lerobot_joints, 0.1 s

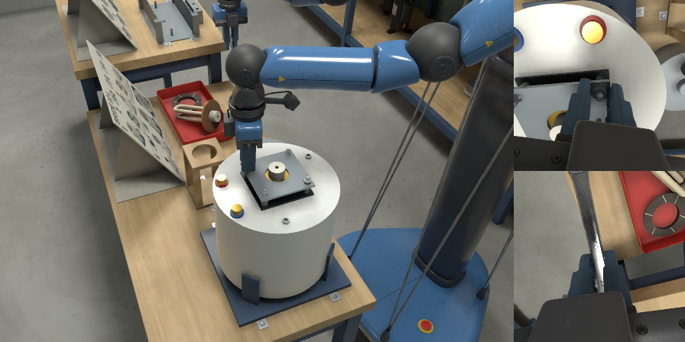R joints 63 25 66 0 -91 -136, 309 -663 930, -1 0 -100, 95 -30 -1, 13. L joints -34 44 46 0 -90 8, 575 -116 1004, 0 0 -100, -43 -90 0, 21. Torso joints 836. Base. Camera 955 526 1691, -38 -61 -69, -85 52 1
{"right_j1.pos": 62.8, "right_j2.pos": 24.6, "right_j3.pos": 66.3, "right_j4.pos": -0.3, "right_j5.pos": -91.0, "right_j6.pos": -135.5, "right_grip.pos": 14, "left_j1.pos": -33.8, "left_j2.pos": 44.0, "left_j3.pos": 46.0, "left_j4.pos": 0.0, "left_j5.pos": -90.2, "left_j6.pos": 8.2, "left_grip.pos": 22, "t1.pos": 835.9, "forward.pos": 0.0, "left.pos": 0.0, "turn_left.pos": 0.0}

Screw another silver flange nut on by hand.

{"right_j1.pos": 62.8, "right_j2.pos": 24.5, "right_j3.pos": 66.4, "right_j4.pos": -0.3, "right_j5.pos": -91.0, "right_j6.pos": -135.5, "right_grip.pos": 0, "left_j1.pos": -33.7, "left_j2.pos": 44.1, "left_j3.pos": 45.9, "left_j4.pos": 0.1, "left_j5.pos": -90.2, "left_j6.pos": 36.1, "left_grip.pos": 22, "t1.pos": 835.9, "forward.pos": 0.0, "left.pos": 0.0, "turn_left.pos": 0.0}
